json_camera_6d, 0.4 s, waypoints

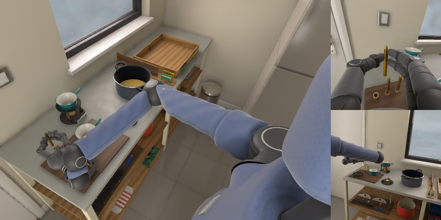R -517 127 885, -71 -52 47, 70 -47 54, 5, tips 0 -14 176, 15 13 178, -15 13 178. Base. Camera 1825, 8 -69 -72
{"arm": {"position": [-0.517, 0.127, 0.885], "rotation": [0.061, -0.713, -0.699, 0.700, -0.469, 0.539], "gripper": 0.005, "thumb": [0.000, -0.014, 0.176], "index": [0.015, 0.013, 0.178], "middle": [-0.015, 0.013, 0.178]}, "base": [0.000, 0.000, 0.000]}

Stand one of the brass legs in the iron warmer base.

{"arm": {"position": [-0.419, 0.038, 0.973], "rotation": [0.085, -0.706, -0.703, 0.816, -0.356, 0.456], "gripper": 0.000, "thumb": [0.000, 0.012, 0.162], "index": [0.015, -0.006, 0.169], "middle": [-0.015, -0.007, 0.168]}, "base": [0.000, 0.000, 0.000]}
